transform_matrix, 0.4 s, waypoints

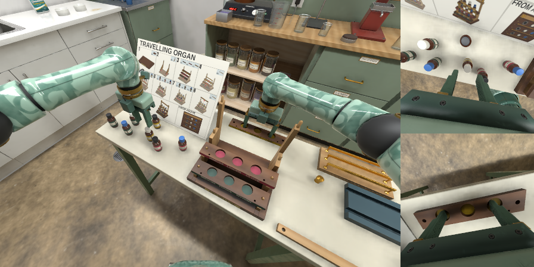R 617 -242 18, -1 1 -100, -49 -87 0, 99. L 576 204 110, 0 0 -100, -48 -88 0, 42. Base. Head 0 50. Camera 173 0 519, 64 0 -77, 0 -100 0
right matrix: 0.873 -0.487 -0.013 0.617 -0.487 -0.873 0.011 -0.242 -0.016 -0.003 -1.000 0.018; gripper: 0.099
left matrix: 0.876 -0.482 -0.001 0.576 -0.482 -0.876 -0.001 0.204 0.000 0.001 -1.000 0.110; gripper: 0.042
base: 0.000 0.000 0.000
head: 0.000 0.871

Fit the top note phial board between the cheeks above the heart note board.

right matrix: 0.873 -0.488 -0.010 0.617 -0.488 -0.873 0.010 -0.243 -0.014 -0.004 -1.000 0.016; gripper: 0.059
